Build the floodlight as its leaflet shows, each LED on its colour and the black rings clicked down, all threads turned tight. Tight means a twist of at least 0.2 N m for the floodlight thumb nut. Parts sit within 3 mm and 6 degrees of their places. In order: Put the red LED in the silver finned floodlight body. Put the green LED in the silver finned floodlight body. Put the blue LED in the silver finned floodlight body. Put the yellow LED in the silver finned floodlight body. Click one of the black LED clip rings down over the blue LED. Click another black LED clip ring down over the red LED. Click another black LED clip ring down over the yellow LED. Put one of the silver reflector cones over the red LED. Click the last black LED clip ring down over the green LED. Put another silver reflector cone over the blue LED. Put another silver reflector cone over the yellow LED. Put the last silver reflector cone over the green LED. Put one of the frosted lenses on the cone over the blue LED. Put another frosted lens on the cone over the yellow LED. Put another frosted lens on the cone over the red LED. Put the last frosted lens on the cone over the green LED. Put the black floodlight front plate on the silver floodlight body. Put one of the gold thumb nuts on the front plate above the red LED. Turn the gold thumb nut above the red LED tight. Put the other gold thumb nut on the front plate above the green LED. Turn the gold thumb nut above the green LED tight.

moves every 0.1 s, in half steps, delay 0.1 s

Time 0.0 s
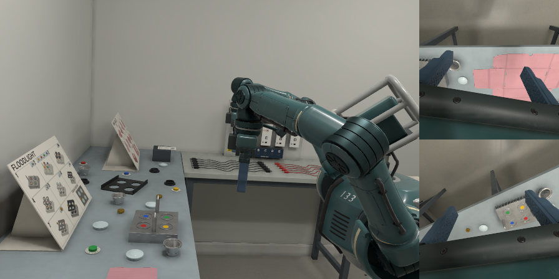C511 R524561545500600500487500401110e590524575 L520563454499600499488499401110e559521391

hold
R500496500 L500496500
R500482500e500482500 L500482500e500482500
R500466500e500464500 L500466500e500464500
R500452500e500454500 L500452500e500454500
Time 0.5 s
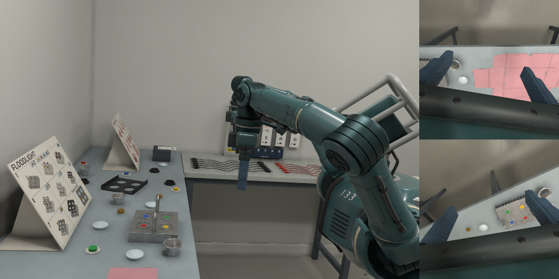C511 R524558545500600500487500401110e590523575 L520561454499600499488499401110e559520391

R500444500e499454497 L500446500e501454503
R500450500e499456497 L500450500e501456503
R500456500e500458500 L500456500e500458500
R500462500e500458500 L500460500e500458500
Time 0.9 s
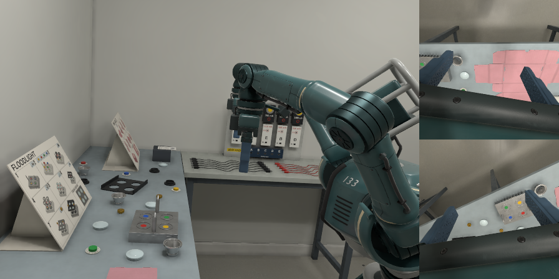C511 R524547545500600500487500401110e590513575 L520550454499600499488499401110e559510392

R500458500e500458500 L500458500e500458500
R500460500e500458500 L500460500e500458500
R500470500e501460506 L500470500e498460496
hold
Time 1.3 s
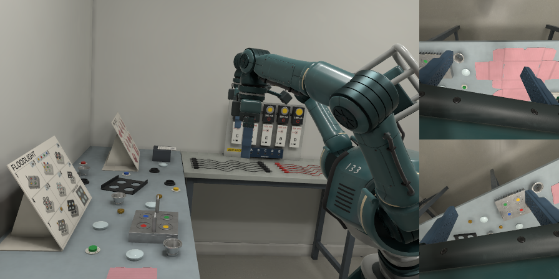C511 R524539545500600500487500401110e590504575 L520542454499600499488499401110e559502391

hold
hold
hold
hold
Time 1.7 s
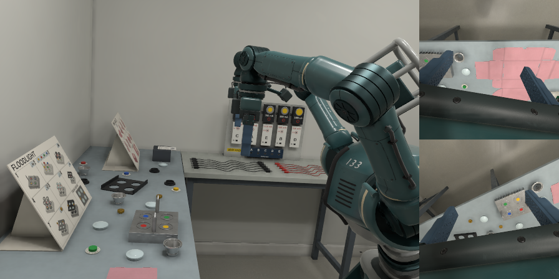C511 R524539545500600500487500401110e590502575 L520541454499600499488499401110e558499391

L497502491500492500460
L493508478500482500460
L486516457500468500460
L480522440500456500460
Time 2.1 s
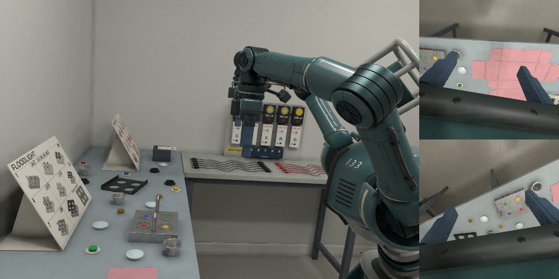C511 R524538545500600500487500401110e590502575 L519542451499600499496499400093e559499389

L477528428500446500460e519510455
L476530423500440500460e522510454
L475530420500438500500e513522449
L475530420500438500500e506532446
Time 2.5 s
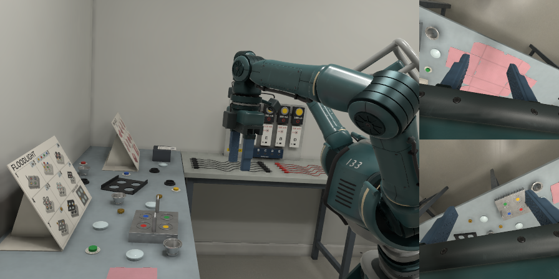C511 R524538545500600500487500401110e590502575 L515548436500600499536500407057e562501380

L473532419500440500500e505534450
L474532421500440500500e504540452
L475530420500438500500
L475530420500438500500e507538458
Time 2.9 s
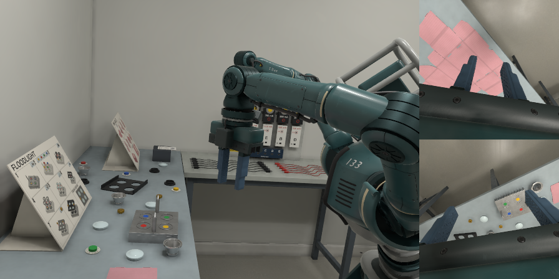C511 R524538545500600500487500401110e590502575 L510555419500600500572500431039e564509369

L475530420498440499500e506540460
L474532421498440499500e507536466
L474532421500440500500e507536468
L474530421500438500500e509538470
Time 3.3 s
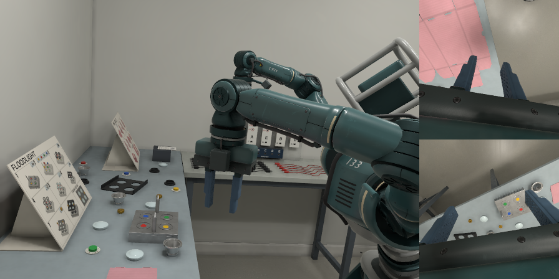C511 R524538545500600500487500401110e590501575 L504561403500600500595500469039e565517361

L473530419500438500500
L473530419500440500500
L474530421500440500500e505534479
L474532421500440500500
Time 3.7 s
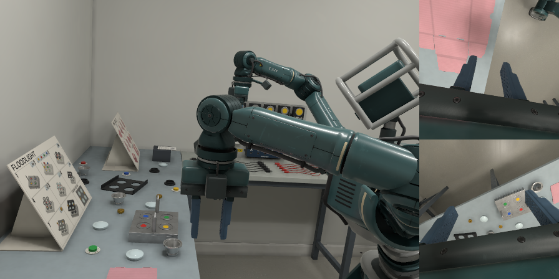C511 R524538545500600500487500401110e590502575 L499568386500600500599500513039e567524356

L472532420500440500500
L472530420499440502500e498528489
L475532420497438501500
L475532420500438500500
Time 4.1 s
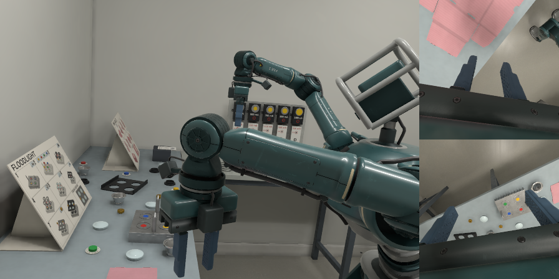C511 R524538545500600500487500401110e590502575 L494574369500600500584500554039e566530353

L476530425500444500500
L478526434500450500500
L482518451499462502500
L490512469499476502500e493512500
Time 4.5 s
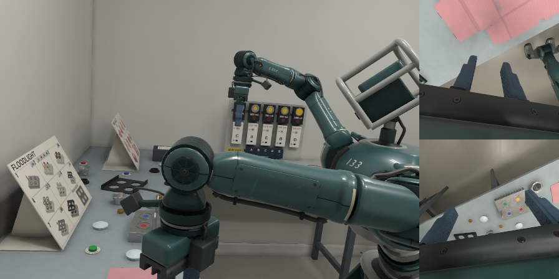C511 R524538545500600500487500401110e590502575 L489581354500600500557499582039e564533353

L496506485500488500500e496512499
L499502494
hold
hold
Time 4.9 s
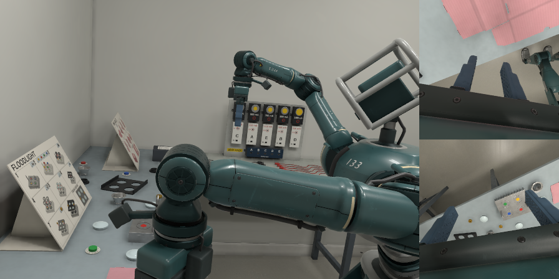C511 R524538545500600500487500401110e590502575 L489582351500600500550500587039e563535353

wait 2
B503497496
B508493490
B515487482
B521482475
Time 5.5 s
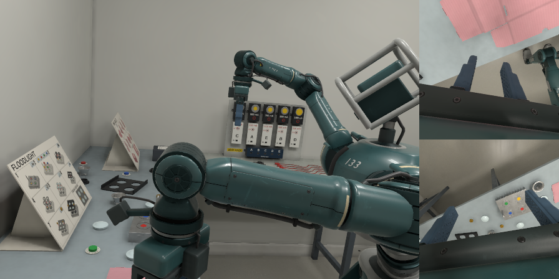C511 R524538547500600501486501401110e590502577 L486582354500600501551500586039e561535355

B527477468
B531472463
B535468458
B538465453
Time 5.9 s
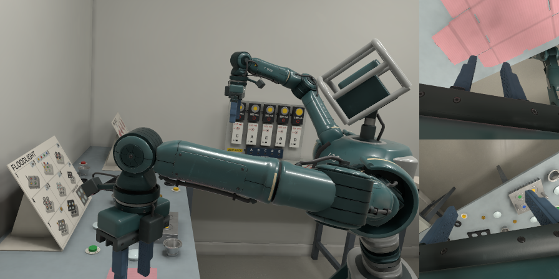C511 R522538566500600501477501403110e591502590 L467582377500600501558500581039e542535371

B541463449
B542460447
B543459446
B543460447
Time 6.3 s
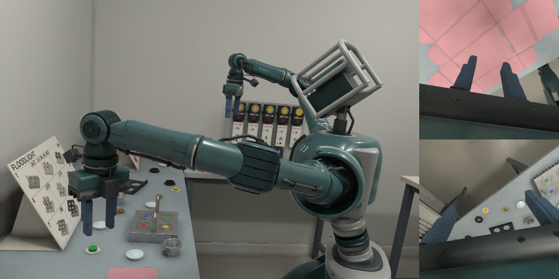C511 R523538598500600500463501407110e594502612 L441582418500600500569500572039e514535402

B543461447
B541462449
B539464452
B536467456
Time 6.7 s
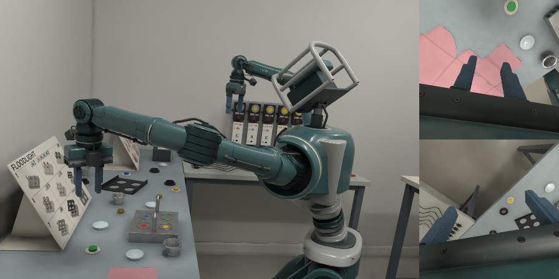C511 R528538631500600500449500414110e601502634 L420582466500600500580500560039e490535439

B532471461
B527476467
B522481474
B516486480
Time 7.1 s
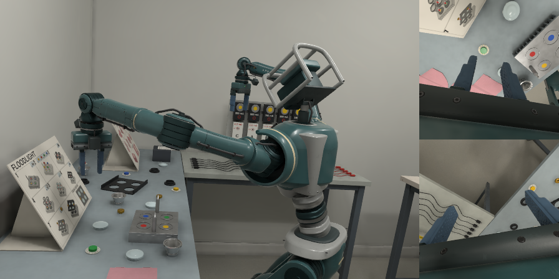C511 R536538656500600500440500420110e609502650 L410582505500600500586500551039e475535469

B510491487
B505496494
B508498493
R499498497 B519498483
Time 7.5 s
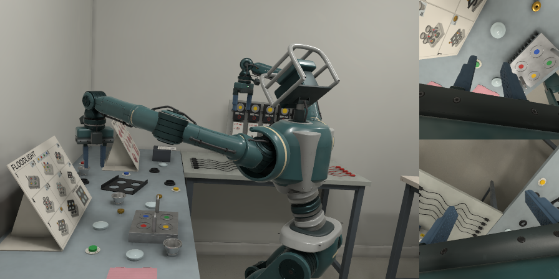C511 R540538664500600500436500423110e612502655 L407581519500600500588500547039e471535481

B533495470
B546492458
B555489450
B562488444
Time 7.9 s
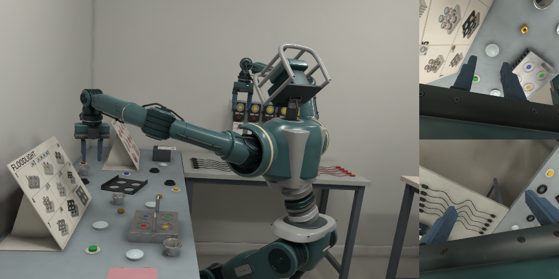C511 R541538676500600500431501428110e612502662 L397582541500600501592500540039e458535498

B564488442
B562488443
B557489447
B550491454
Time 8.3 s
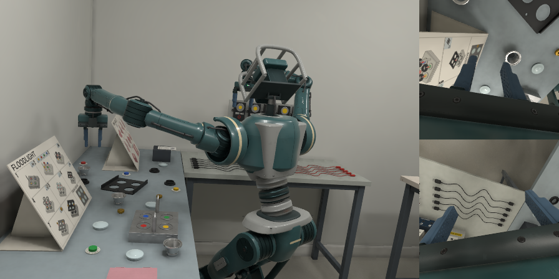C511 R546538703501600500420500440110e614502677 L382582593500600500597500524039e435535541

B539493463
B526495476
B512498489
B503500497
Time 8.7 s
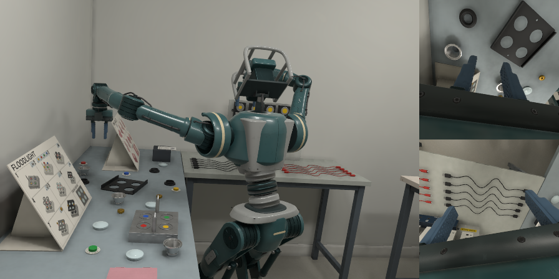C511 R552539720500600500414500450110e617502686 L377582629500600500599500513039e424535571

B500500499
B501500498
B503500497
B505499496
